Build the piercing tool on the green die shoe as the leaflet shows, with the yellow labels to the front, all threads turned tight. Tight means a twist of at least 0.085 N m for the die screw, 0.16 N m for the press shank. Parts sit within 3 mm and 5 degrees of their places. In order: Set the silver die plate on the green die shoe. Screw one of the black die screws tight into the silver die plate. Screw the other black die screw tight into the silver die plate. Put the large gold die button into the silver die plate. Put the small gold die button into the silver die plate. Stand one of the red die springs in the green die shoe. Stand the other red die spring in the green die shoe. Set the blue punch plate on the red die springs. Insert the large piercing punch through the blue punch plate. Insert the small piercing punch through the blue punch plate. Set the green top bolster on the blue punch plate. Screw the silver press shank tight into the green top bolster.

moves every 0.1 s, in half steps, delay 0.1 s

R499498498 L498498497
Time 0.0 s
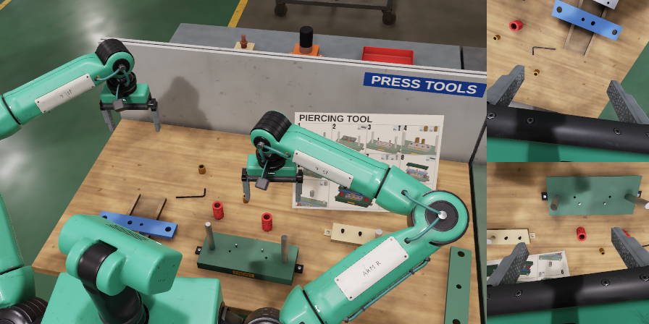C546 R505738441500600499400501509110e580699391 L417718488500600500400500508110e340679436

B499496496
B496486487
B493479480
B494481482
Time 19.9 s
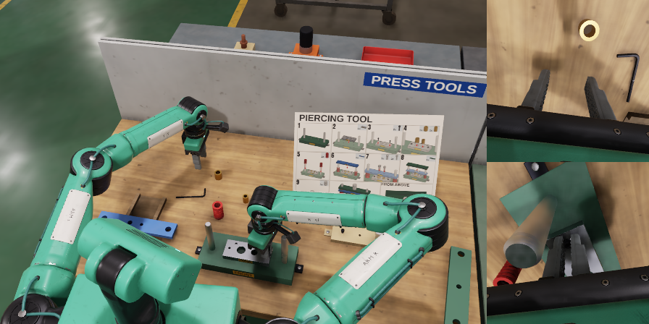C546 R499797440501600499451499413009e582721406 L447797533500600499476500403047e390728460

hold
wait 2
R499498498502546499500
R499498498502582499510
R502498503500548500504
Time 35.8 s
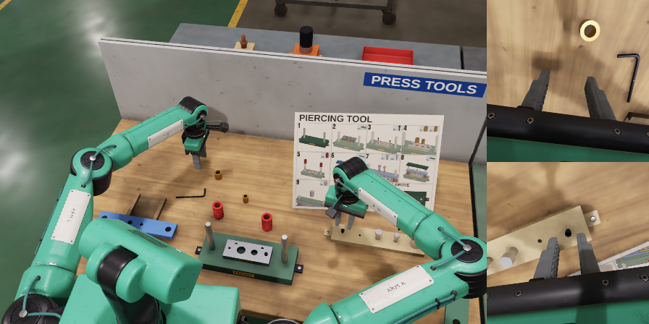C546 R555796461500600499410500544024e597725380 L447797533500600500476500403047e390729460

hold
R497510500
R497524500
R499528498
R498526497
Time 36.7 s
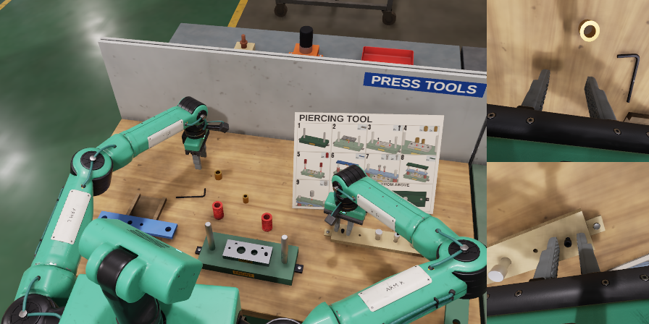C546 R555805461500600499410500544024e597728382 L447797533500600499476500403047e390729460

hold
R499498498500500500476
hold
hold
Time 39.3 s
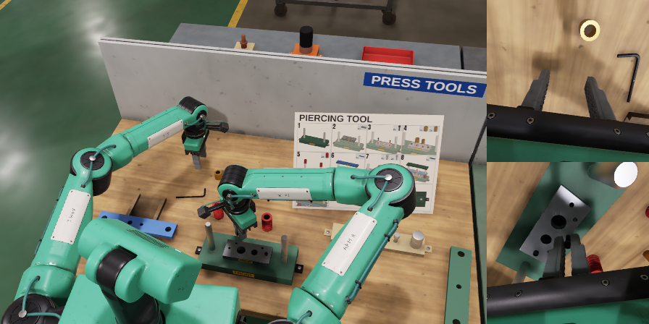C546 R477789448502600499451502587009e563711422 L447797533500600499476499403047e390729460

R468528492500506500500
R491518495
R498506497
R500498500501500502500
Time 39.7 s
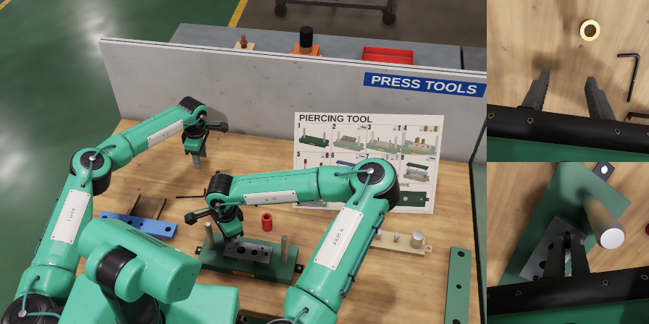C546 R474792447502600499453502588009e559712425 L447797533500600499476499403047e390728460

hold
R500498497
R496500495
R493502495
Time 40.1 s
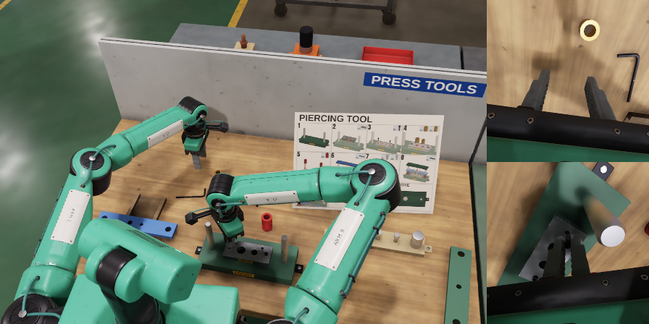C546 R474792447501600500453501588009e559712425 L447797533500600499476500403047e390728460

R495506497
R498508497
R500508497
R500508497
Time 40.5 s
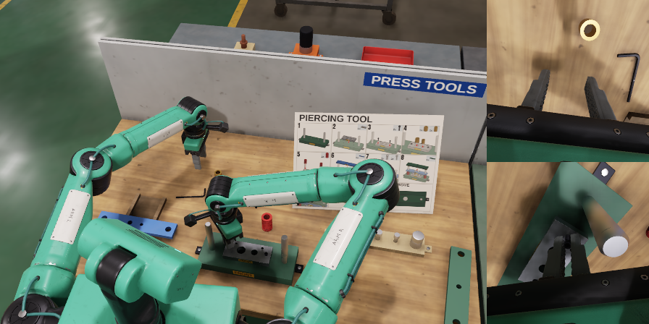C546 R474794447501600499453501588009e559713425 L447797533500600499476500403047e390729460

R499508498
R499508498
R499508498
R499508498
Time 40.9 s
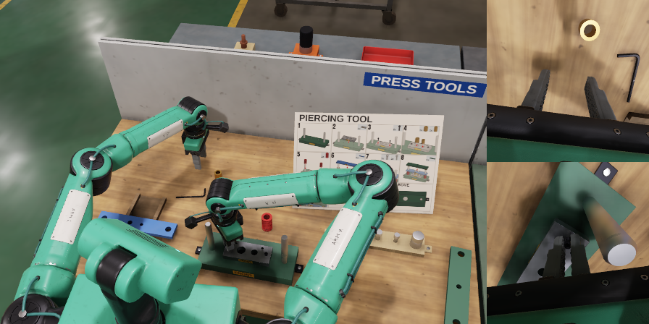C546 R474796447501600499453501588009e559715426 L447797533500600499476500403047e390729460

R499508498
R500508497
hold
R499498498
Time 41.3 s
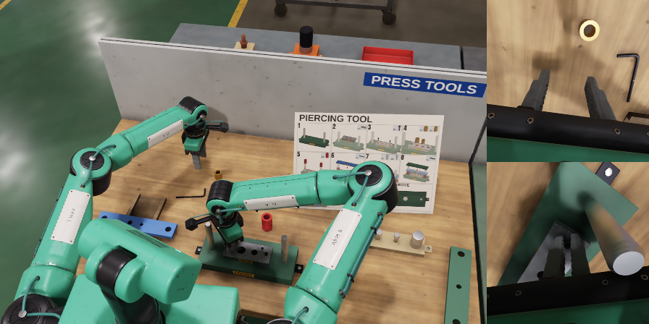C546 R474797447501600500453501588009e559715426 L447797533500600500476500403047e390728460

hold
hold
hold
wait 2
R499498498500508500500
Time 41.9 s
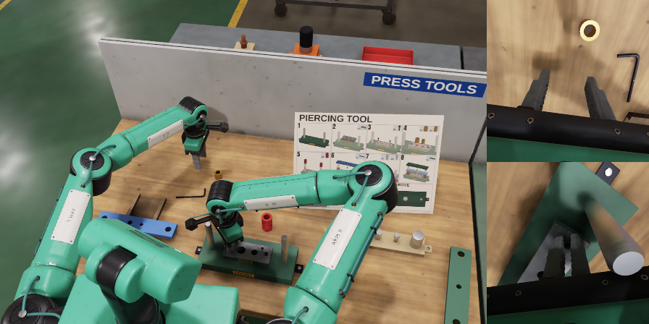C546 R474797447501600499453501588009e559715426 L447797533500600499476500403047e390729460

R499498498500546500500
R499498498500576500510
R501496492500548500504
R504494486500506500500
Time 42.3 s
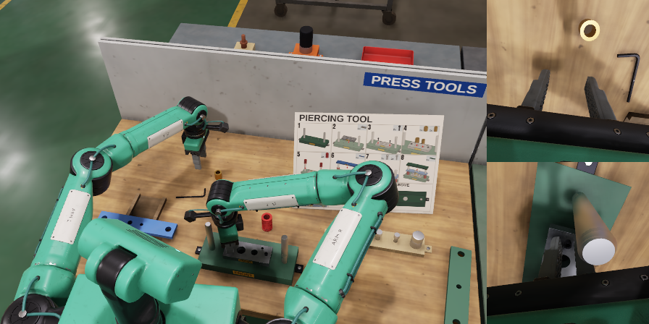C546 R474797446501600499487501599013e559715426 L447797533500600499476499403047e390729460

R514494492502490499500
R523496497
R519498508
R502498516e494500505
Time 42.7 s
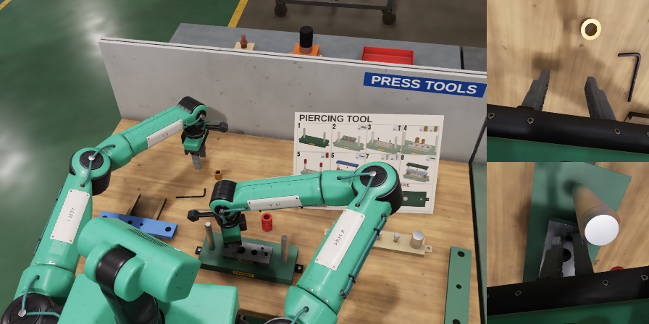C546 R477797447501600500483500598013e562715424 L447797533500600499477500403047e389728460

R473500511e468498520
R451500496e458500528
R455500485e468504520
R484498480e497500502
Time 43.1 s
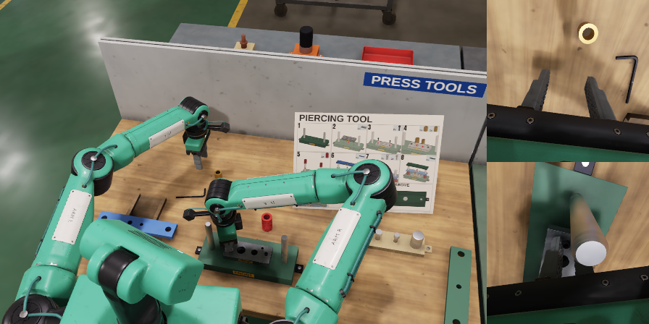C546 R471797447502600500482501598013e556714428 L447797533500600499476500403047e390729460

R524498486e528502483
R548498500e543504474
R541498513e529504482
R509498518
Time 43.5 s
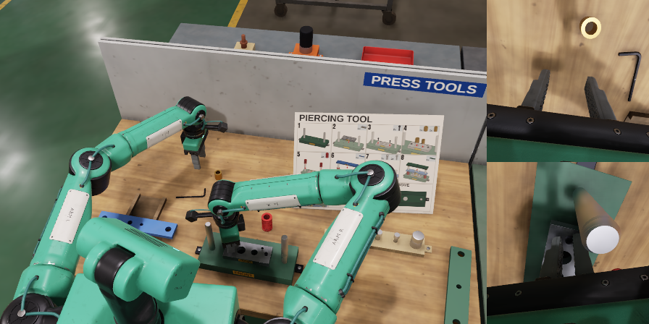C546 R477797448501600500482500598013e561714424 L447797533500600500476500403047e389728460

R472498509
R449500494
R454500483
R484498480501500502500
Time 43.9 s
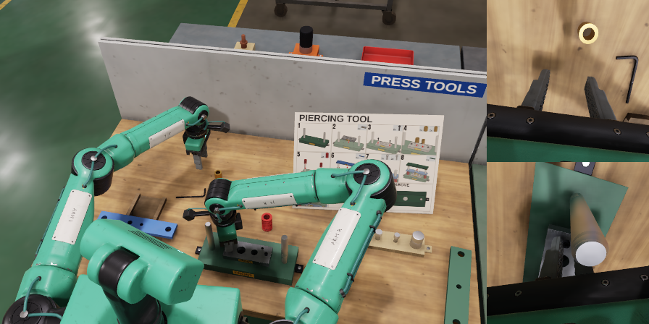C546 R471797446502600500482501598013e556714428 L447798533500600499476499403047e390729460

R526498487
R548498500
R540500512
R509500518e498500501
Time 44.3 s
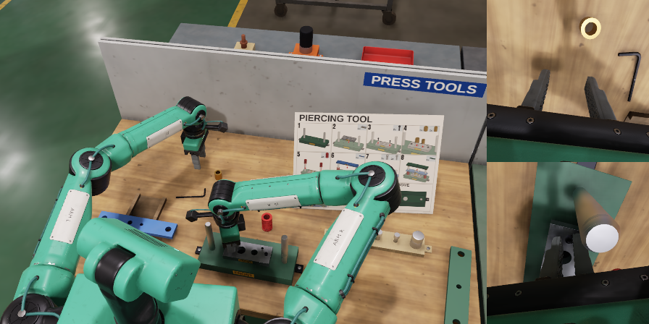C546 R477797447501600500482500598013e561715424 L447797533500600499477500403047e389728460

R473498511e469496519
R451498496
R455498485
R484498480
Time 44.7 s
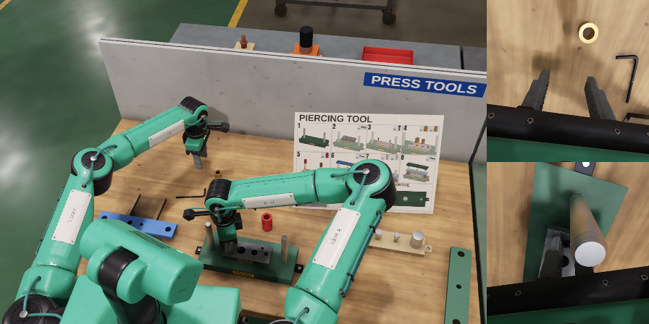C546 R471797446502600499482501598013e556714428 L447798533500600499476499403047e390729460

R526498487
R548498500
R540498512
R509498518
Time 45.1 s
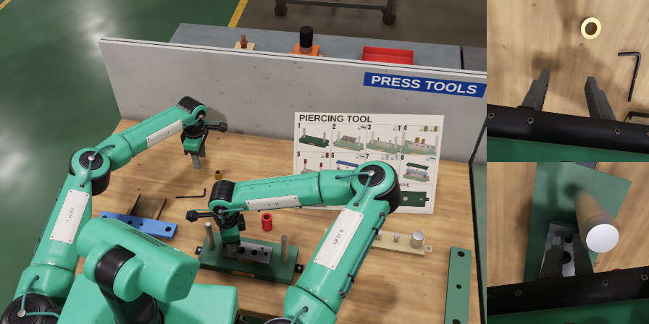C546 R477797448501600500482500598013e561715424 L447797533500600500476500403047e389728460

R473498511
R449500494
R454500483e469496519
R484498480
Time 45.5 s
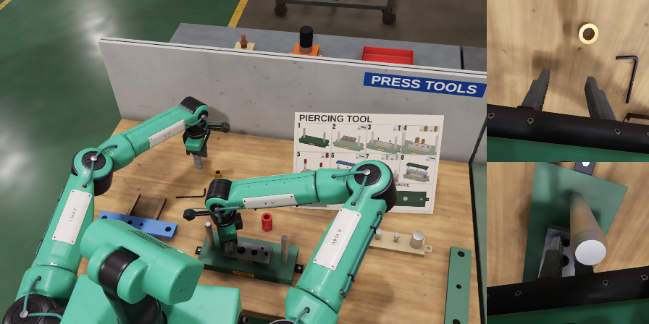C546 R471797447502600499482501598013e556714428 L448797533500600499476500403047e390729460

R524498486
R548498500
R538500513
R510498520
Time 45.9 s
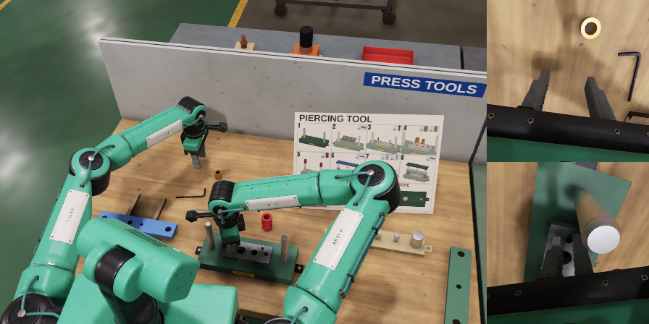C546 R477797448501600500482500598013e561715424 L447797533500600500476500403047e389728460

R473498511
R449500494
R455498485
R487498480
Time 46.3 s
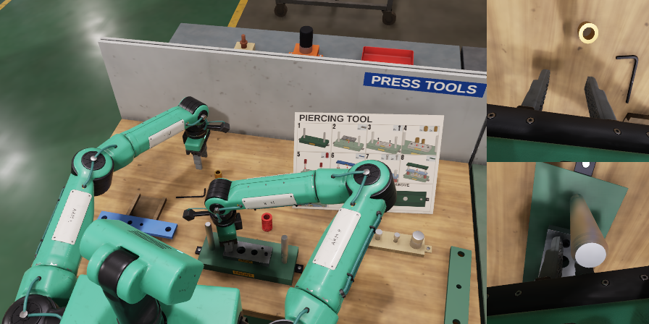C546 R471797446502600500482501598013e556715428 L447798533500600499476499403047e390729460

R526498487e525496483
R546498500
R527498502
R493496501
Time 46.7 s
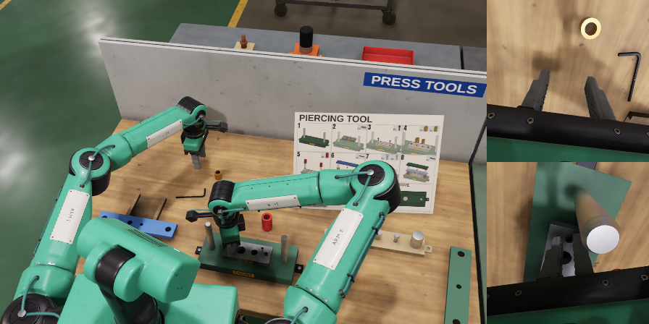C546 R476797447501600500482500598013e561714424 L447797533500600499476499403047e389728460

R481498502
hold
hold
R500498497
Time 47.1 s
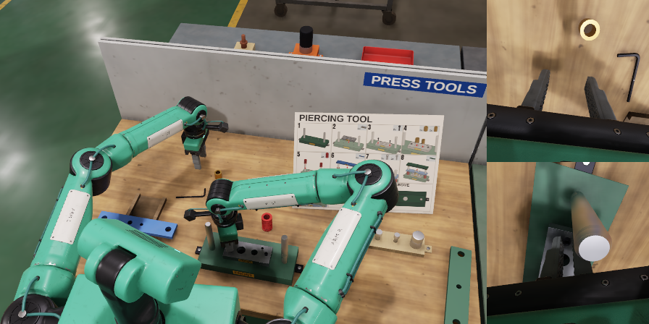C546 R474797447501600500482501598013e559714426 L447797533500600499476500403047e390729460

hold
hold
R499498498500500500487
hold
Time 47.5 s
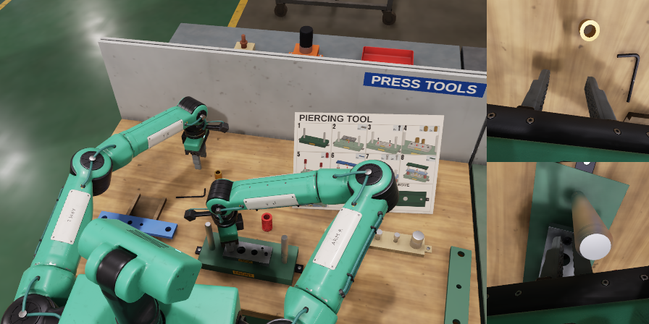C546 R474796447501600499482501598009e559714426 L447797533500600499476500403047e390729460

hold
hold
R499498498500508500500
R499498498500520500500
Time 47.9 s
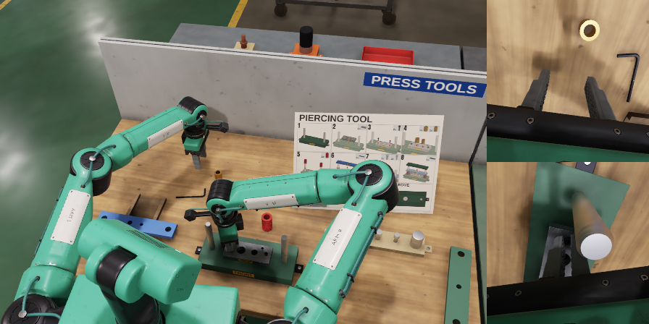C546 R474796447501600499484501599009e559714426 L447797533500600499476500403047e390729460

R499498498500528500500
R499498498502532499500
R499498498502528499500
R497498500500518500500
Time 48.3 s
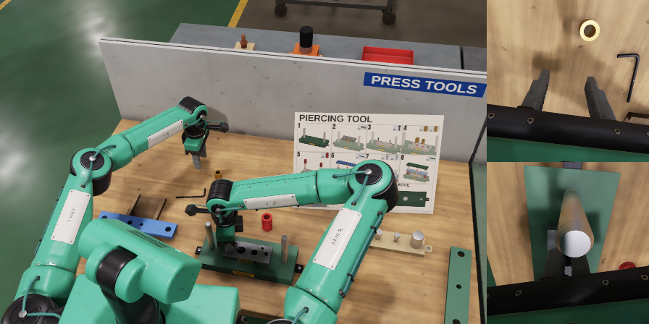C546 R474796447502600500505500600009e558714426 L447797533500600499476500403047e390729460

R499498498500512500500
R499498498501510502500
R500498500500510500500
R500498500500510500500
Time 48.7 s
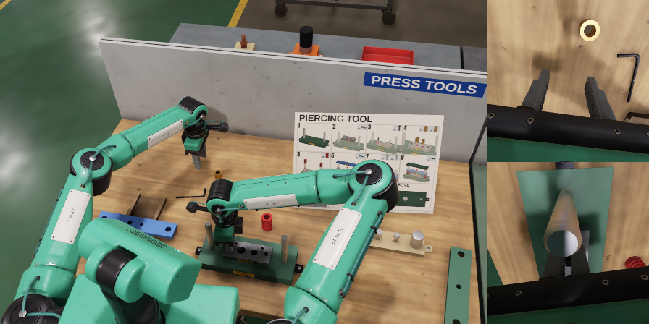C546 R474796447501600499515501599009e559714426 L447797533500600500476500403047e390729460

R499498498502516499500e494494502
R499498498502524499500
R497498500500528500500
R499498498500530500500
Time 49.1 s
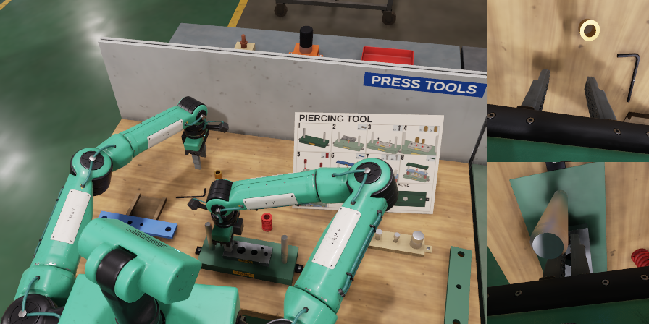C546 R474796447502600499530500595008e558713426 L447797533500600499476500403047e390729460

R500498500500532500500
R500498500500532500500
R499498498500532500500
R499498498502532499500e496494501
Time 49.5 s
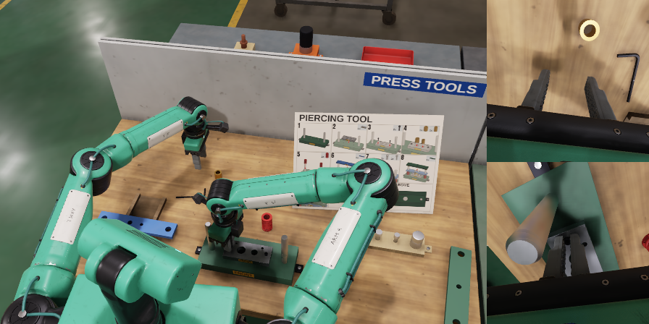C546 R474796447501600499552500586008e558713426 L447797533500600499476500403047e390729460

R500498500502526499500
R500498500500518500500
R499498498500494500500
hold
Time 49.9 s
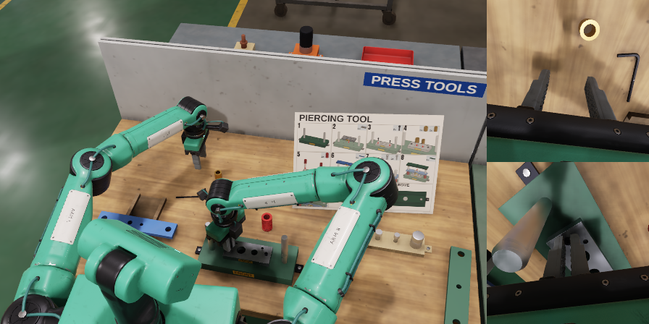C546 R474796447502600499558500581008e558712426 L447797533500600499476500403047e390729460

hold
hold
hold
R499498498500510500500
R499498498500520500500
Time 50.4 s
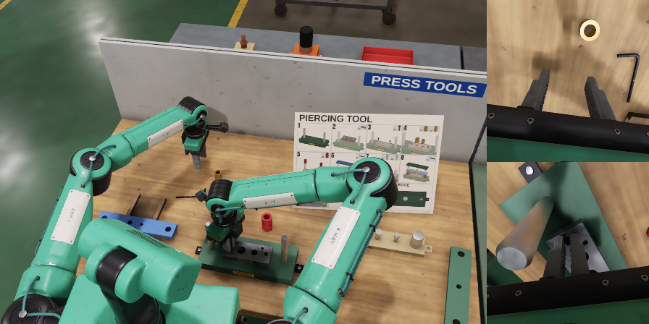C546 R474796447502600499560500580008e558712426 L447797533500600499476500403047e390729460

R500498497500524500500
R500498497502524499500
R499498498502516499500
R499498498500506500500
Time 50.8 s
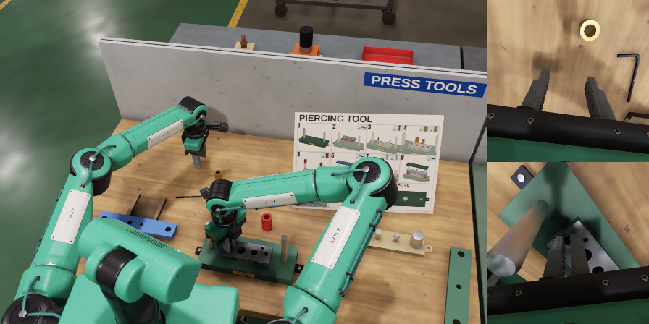C546 R474796447502600500571499570008e558712426 L447797533500600499476500403047e390729460

hold
hold
R499498498500500500510
R499498498500500500504
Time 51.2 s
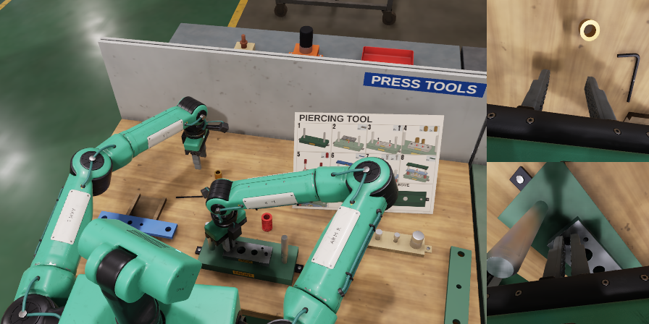C546 R474796447501600499572499570018e558712426 L447797533500600499476500403047e390729460

hold
hold
R500500497500494500500
R500500497500484500500
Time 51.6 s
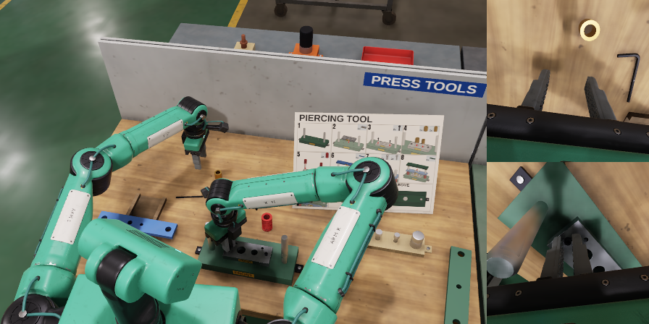C546 R474797447501600499569500572012e558712426 L447797533500600499476500403047e390729460

R499500498502478499500
R499498498502476499500
R499498498500480500500
R499498498500490500500
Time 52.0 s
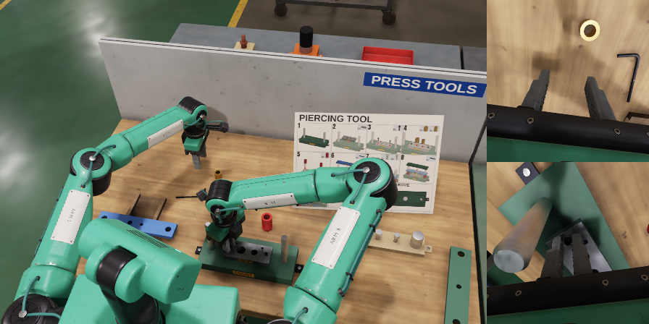C546 R474797447502600500558499581012e558713426 L447797533500600499476500403047e390729460

hold
hold
R499500498500500500488
hold
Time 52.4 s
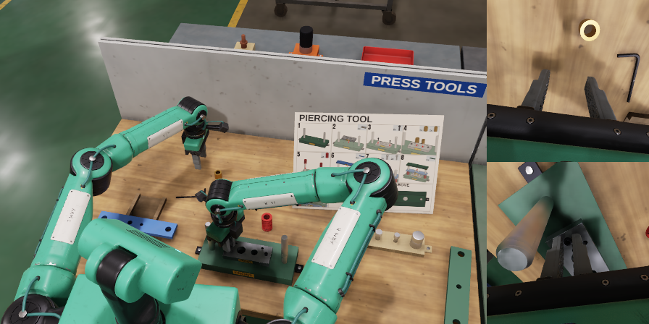C546 R474797447502600500557499582008e558713426 L447797533500600499476500403047e390729460

hold
hold
R499500498500504500500
R499500498500510500500
R499500498500516500500e500494500
